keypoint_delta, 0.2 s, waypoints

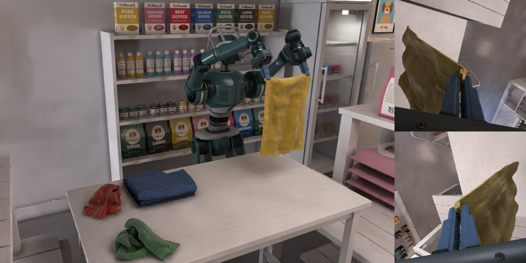R 327 294 1626, 25 83 -50, -37 56 74, 4. L 541 292 1731, 26 83 -50, 37 -56 -74, 4. Base. Camera 1723, 0 33 95, 100 -1 0

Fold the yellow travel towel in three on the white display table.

R499500499499503504502498497 L499500499499502504502497497 B497513500
